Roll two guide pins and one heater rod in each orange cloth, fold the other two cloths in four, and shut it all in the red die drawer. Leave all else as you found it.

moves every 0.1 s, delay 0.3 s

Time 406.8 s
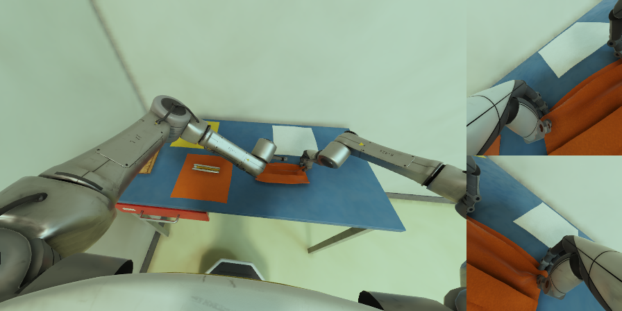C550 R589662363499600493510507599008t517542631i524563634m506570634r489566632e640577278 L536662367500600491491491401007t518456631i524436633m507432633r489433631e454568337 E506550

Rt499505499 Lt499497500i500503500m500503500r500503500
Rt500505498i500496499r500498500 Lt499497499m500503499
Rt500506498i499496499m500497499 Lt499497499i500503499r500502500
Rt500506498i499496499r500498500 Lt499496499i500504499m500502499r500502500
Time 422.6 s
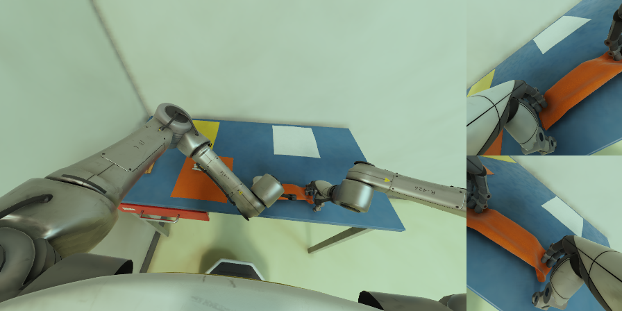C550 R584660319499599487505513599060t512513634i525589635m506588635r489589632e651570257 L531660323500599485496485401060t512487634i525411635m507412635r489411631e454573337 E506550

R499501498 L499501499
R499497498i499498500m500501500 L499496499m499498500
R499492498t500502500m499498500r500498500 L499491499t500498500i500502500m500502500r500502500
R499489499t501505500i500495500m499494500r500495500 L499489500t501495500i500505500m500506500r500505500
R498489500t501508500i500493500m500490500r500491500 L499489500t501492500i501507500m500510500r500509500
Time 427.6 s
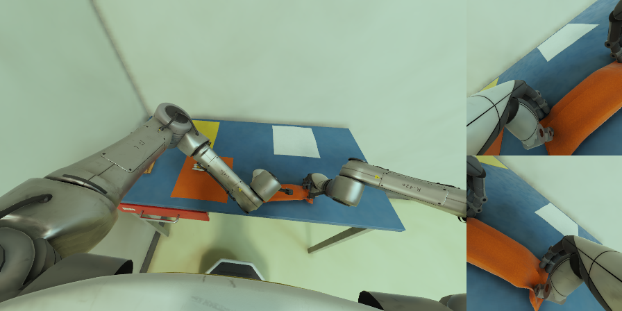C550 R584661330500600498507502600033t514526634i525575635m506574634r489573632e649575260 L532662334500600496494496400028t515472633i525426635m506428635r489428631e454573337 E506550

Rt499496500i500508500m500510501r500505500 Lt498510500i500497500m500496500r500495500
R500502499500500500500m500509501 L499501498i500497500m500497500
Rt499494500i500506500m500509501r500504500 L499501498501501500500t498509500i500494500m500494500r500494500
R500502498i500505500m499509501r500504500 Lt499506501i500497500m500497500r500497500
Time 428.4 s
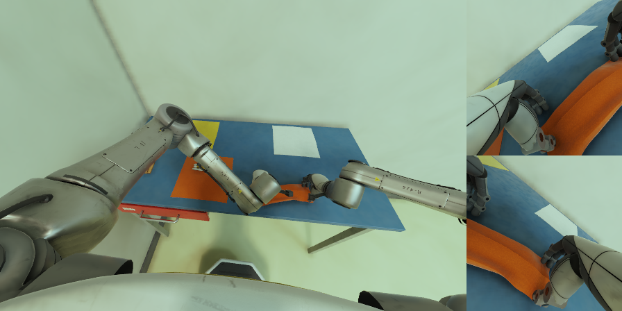C550 R584661330500600500506500600056t513516634i525589635m506587635r488583632e649575259 L532662334500600497494497400050t513485634i525418636m506418635r488417632e454573337 E506550

R499501499t500497500i500501500r500503500 L499501497t499508500i500495500m500495500r500495500
R499501499500501500500i500498501 Lr500497500
Ri500496501m499504501 Lt499506500i500497500
Rt500502500i500497501 Lt499504500
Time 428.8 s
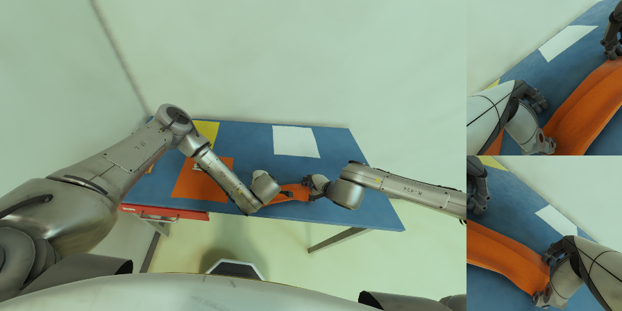C550 R584661330500600500506500600063t513514634i525593634m507593635r488588632e649575259 L532662334500600498494498400059t512489634i525414636m506413635r488413632e454574337 E506550

Rt500508499i500495500m500499500r500498500 Lt500502500
Rt501515499i499492500m500496500 Lt500500501
Rt501518497i499489499m500494499r500497500
Rt500511498m500494500r500496500 Lt500499501
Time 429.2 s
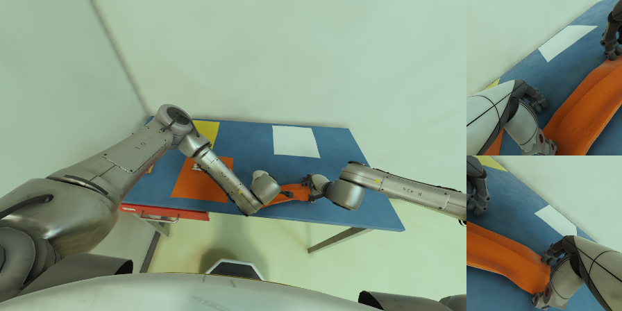C550 R584661330500600501506499600063t512513634i525591636m506594635r488590632e649575258 L532662333500600498494498400066t512493634i525410636m506410635r488410632e455574337 E506550

Rt500504499m500495500r500494500 Lt500498500
Rt499500501i500497500m500496501r500493500
Rt499498501 Lt500497500
Rt499497501r500496499
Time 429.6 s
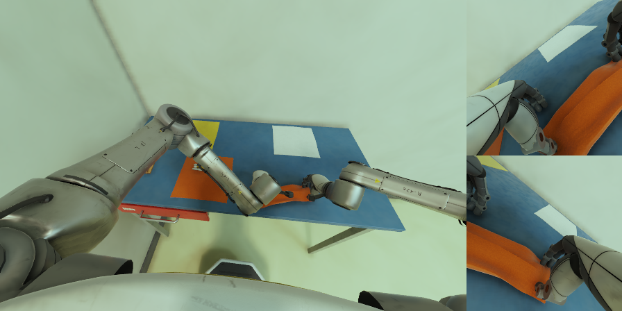C550 R584662330500600501507499600038t515530632i524582635m507587634r488586632e649575258 L532662333500600498494498400065t512492634i525410636m506410635r488410632e454574336 E506550

Rm500499501r500497499 Lt501497500
R499501498 L498501499503500500500t501497500
Rt499498501 L498500498506500499500t501496500
Ri501500500 L498500500506500499500
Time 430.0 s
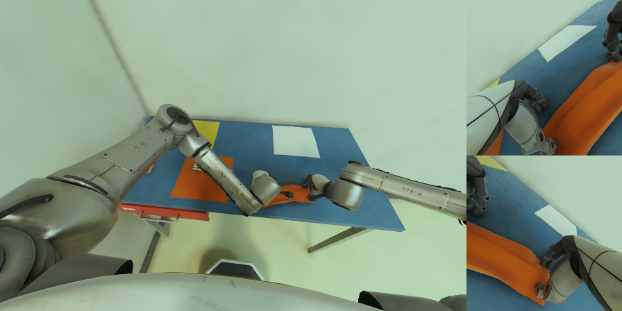C550 R584662330500600501507499600038t515528633i524580635m507584634r488579631e649575259 L532662333500600498494498400064t512490634i525410636m506410635r488410632e454574337 E506550

L497501505e502499500
Rm500499500r500499500 L497501509t501497500e500496501
L498501510
L499501509t501496500
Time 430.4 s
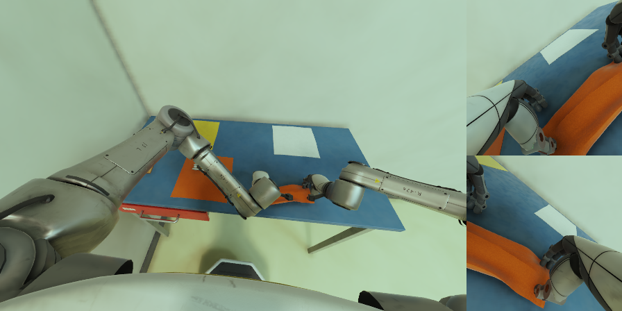C550 R584661330500600501507499600040t515526634i525580635m507583635r488578631e649575259 L532661334501600503494503400063t512489634i525410636m506410635r488410632e455574336 E506550

L499501509
L500501509
L500501509
L500501509
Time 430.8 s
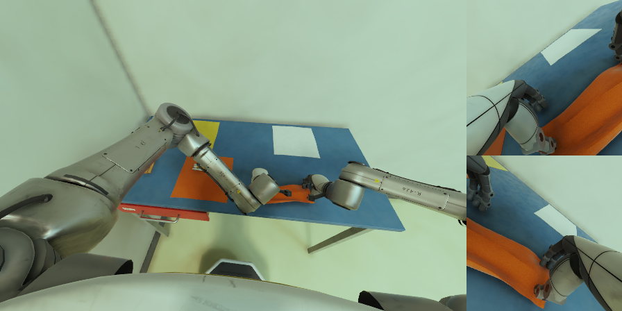C550 R584662330500600501507499600039t515526634i525580635m507583635r489577631e649575259 L531661337501600503494503400062t512488634i525410636m506410635r488410632e454573337 E506550

L499501509
L500501509
L500501509e501497501
L500501509
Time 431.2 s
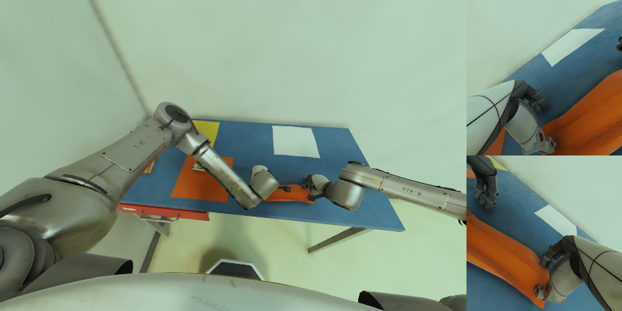C550 R584662330500600501507499600039t515526634i525580635m507583635r489577631e649575259 L532661341501600503494503400061t512488634i525410636m506410635r488410632e454572337 E506550

L499501509
L499501507
hold
hold
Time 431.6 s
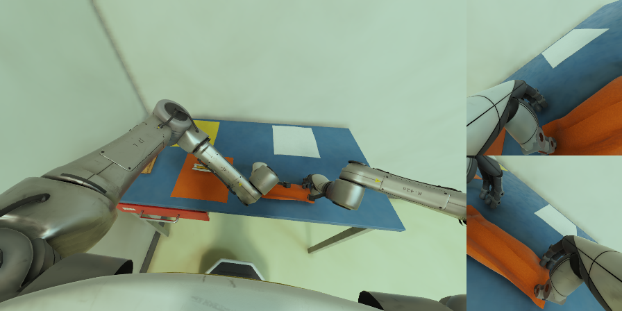C550 R584661330500600500507500600039t515526634i525580635m507583635r489577631e649575259 L532661345501600503494503400061t512488634i525410636m506410635r488410632e454571338 E506550

hold
hold
hold
R499494499 L499493500
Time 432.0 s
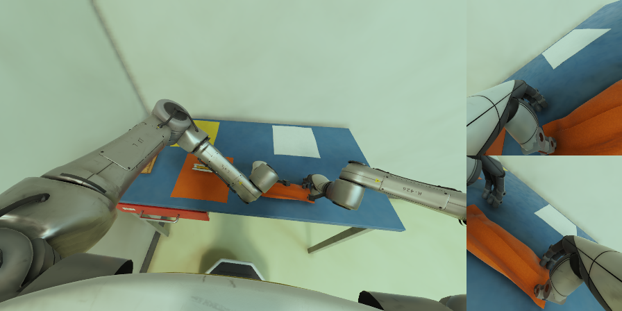C550 R584661330500600500507500600039t515526634i525580635m507583634r489577631e649575259 L532661347501600503494503400061t512488634i525410636m506410635r488410632e453571338 E506550

R499486499 L499485499
R499482500t499495500i500501501m500498501r500505500 L499481499t500499500
R499482499t499491500i500505501m500502501r500508500 L499482498500501500500t500501500i500501500m500501500r500501500e500485503
R499489498t498489500i500508500m500506500r500511500 L499483499499504500500
R499496499t498490500i500508500m500508500r500509500 L498484500499507500500t500499500m500502500r500502500
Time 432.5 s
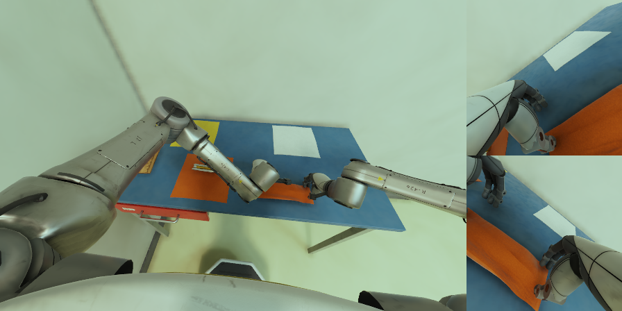C550 R584658329500600500507500600039t514526634i525580635m507582635r489577631e649573258 L532657346501600504494504400059t513485634i525410636m506410635r488410632e453569337 E506550

L494485501498512501500t500497500i500501500m500501500r500502500
R498498500 L490486501498515501500t501488499i500506499m500503499r500504500
R497492499502500500500 L486487502498516500500t500498500i500503500m500503500r500503500
R496486498504501500500 L484489502498517500500t500495500i500503500r500504500e474481502
